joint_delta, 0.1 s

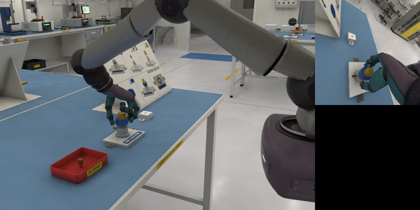R joints -1 60 -19 61 -14 82 128, 587 -184 68, 0 0 -100, -71 -70 0, 47, tips 15 15 124, 24 78 126, 5 78 126, -10 42 57, -22 42 52. Torso joints 652. Base. Camera 232 711 444, 24 -92 -32, -97 -25 -1

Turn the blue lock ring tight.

R470404517684355255330502t500499500i500501500m501501500r500499505l501499504
